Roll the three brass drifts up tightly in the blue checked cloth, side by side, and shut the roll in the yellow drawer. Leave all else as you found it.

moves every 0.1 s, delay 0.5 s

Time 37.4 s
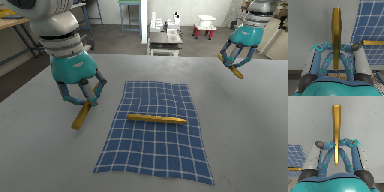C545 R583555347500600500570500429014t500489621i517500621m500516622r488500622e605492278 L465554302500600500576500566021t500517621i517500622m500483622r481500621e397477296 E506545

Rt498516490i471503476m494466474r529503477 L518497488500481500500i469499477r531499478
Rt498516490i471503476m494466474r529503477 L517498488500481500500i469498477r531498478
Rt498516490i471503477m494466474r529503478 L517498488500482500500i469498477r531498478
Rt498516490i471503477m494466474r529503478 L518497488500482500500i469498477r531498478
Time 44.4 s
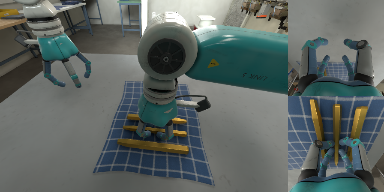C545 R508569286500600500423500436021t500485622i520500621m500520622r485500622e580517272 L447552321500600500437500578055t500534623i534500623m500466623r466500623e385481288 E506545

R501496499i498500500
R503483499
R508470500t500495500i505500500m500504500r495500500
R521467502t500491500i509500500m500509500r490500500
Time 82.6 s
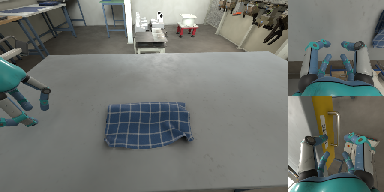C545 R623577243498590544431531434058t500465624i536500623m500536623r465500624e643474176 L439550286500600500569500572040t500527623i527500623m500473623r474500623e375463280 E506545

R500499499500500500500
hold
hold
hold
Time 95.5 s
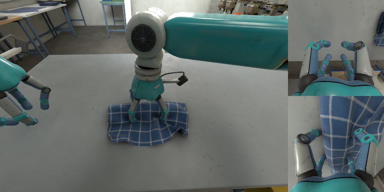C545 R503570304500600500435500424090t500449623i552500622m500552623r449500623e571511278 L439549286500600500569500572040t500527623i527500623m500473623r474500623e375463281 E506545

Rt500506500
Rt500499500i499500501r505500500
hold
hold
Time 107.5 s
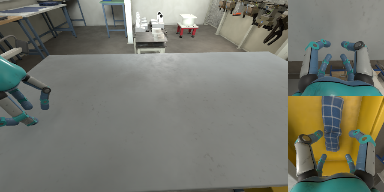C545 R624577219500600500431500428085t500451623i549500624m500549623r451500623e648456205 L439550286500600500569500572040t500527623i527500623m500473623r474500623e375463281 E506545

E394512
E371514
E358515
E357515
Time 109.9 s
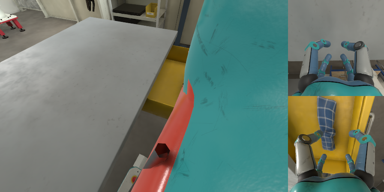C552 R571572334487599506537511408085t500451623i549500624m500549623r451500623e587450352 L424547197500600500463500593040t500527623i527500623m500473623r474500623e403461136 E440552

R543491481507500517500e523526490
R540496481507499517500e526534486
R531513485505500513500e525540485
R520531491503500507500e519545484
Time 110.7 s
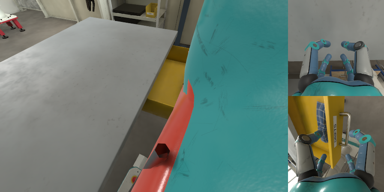C552 R599567322451585520528538412085t500451623i549500624m500549623r451500623e598460346 L424547197500600500463500593040t500527623i527500623m500473623r474500623e403460136 E440552

R483524508
R478508510
R476501510
R475499510
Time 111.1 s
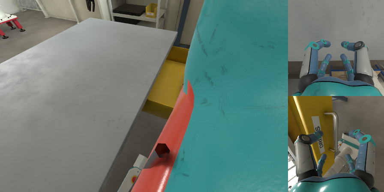C552 R603588320446581522526541412085t500451623i549500624m500549623r451500623e604481339 L424548197500600500463500593040t500527623i527500623m500473623r474500623e403462136 E440552

R470499513r498500500
R466499515r497500500
R464498516
R464498516t500498500r496500500
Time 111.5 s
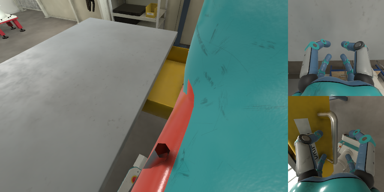C552 R595597324447582522526541413085t500451623i549500624m500549623r452500623e602489338 L424548197500600500463500593040t500527623i527500623m500473623r474500623e403462136 E440552

R464499516
R467499514r495500500
R478498510t500497500r495500500
Rr494500500
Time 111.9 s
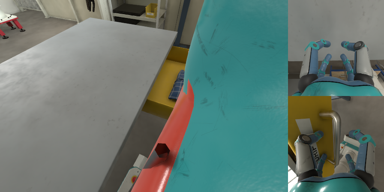C552 R583597328447582522527541412084t500452623i549500624m500549623r453500623e599486342 L424548197500600500463500593040t500527623i527500623m500473623r474500623e403462136 E440552

Rt500499500
hold
Rt500501500
R497499501
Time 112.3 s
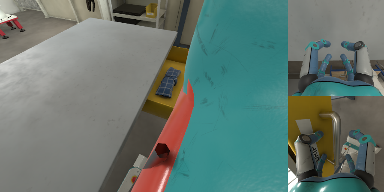C552 R569597334447582522527541413084t500452623i549500624m500549623r453500623e595484346 L424548197500600500463500593040t500527623i527500623m500473623r474500623e403462136 E440552

R482499507500501500500
R463499516
R451499522r494500500e483501512
R450499523
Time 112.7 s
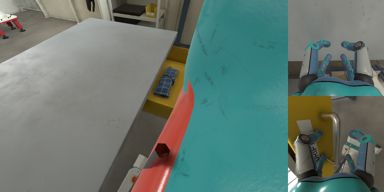C552 R568597335447582522527541413086t500450623i549500624m500549623r451500623e595484347 L424548197500600500463500593040t500527623i527500623m500473623r474500623e403462136 E440552

R451498521
R453498520r494500501
R461498517
R471498514499501500500
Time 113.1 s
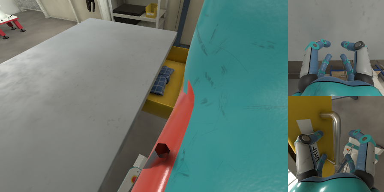C552 R559597339447582522526541413084t500451623i549500624m500549623r452500623e592483348 L424548197500600500463500593040t500527623i527500623m500473623r474500623e402461136 E440552

R478499510r494500500
R481498508
R483498508
R483499508
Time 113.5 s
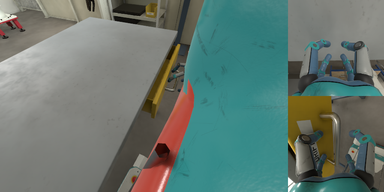C552 R539596347447582522527541413085t500451623i549500624m500549623r452500623e585483352 L424547197500600500463500593040t500527623i527500623m500473623r474500623e403461136 E440552

R485499508501501501500
Rr491500500
Rt500497501r489500500
Rt500496501
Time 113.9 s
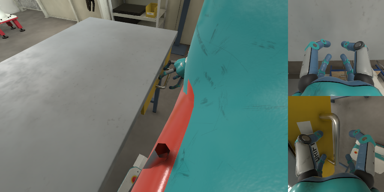C552 R531596350448582521527540412085t500451623i549500624m500549623r451500623e582484354 L424547197500600500463500593040t500527623i527500623m500473623r474500623e403461136 E440552

R489499507t500495501r488500500
R503498500t500494500r487500500
R520496492t500493500r486500500
R532486485t500496500e512485497
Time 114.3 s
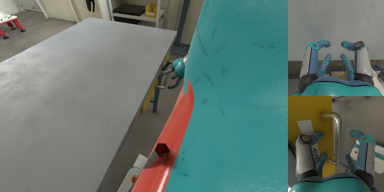C552 R529596350447582521527540412082t500454623i549500624m500549623r455500623e580484355 L424547197500600500463500593040t500527623i527500623m500473623r474500623e402461136 E440552

R534472484t500501500r502500500
R529464487r507500500
R525464489r508500500
R515477493t500501500
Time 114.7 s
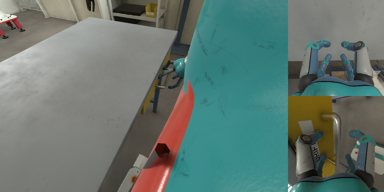C552 R532595349446581522526541413086t500450623i549500624m500549623r448500623e582484354 L424547197500600500463500593040t500527623i527500623m500473623r474500623e403461136 E440552

R505491498t500501500r503500500
R501498500
hold
hold
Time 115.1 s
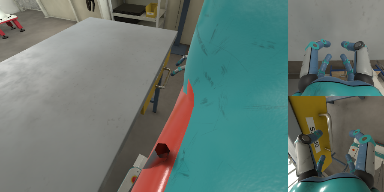C552 R545583344447582522526540412086t500450623i549500624m500549623r447500623e587473353 L424547197500600500463500593040t500527623i527500623m500473623r474500623e403461136 E440552

hold
hold
hold
hold
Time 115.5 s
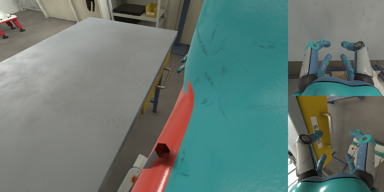C552 R548579343447582522526540412085t500451623i549500624m500549623r450500623e589467353 L424547197500600500463500593040t500527623i527500623m500473623r474500623e403461136 E440552

hold
hold
hold
hold
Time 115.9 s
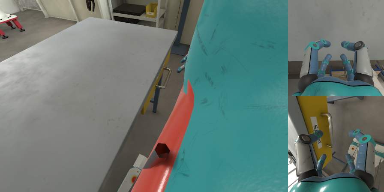C552 R548579343447582522526540412085t500451623i549500624m500549623r451500623e589467353 L424547197500600500463500593040t500527623i527500623m500473623r474500623e403461136 E440552

hold
hold
hold
hold
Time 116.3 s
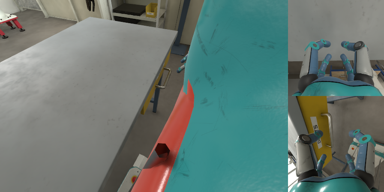C552 R548579343447582522526540412085t500451623i549500624m500549623r451500623e589467353 L424547197500600500463500593040t500527623i527500623m500473623r474500623e403461136 E440552

done
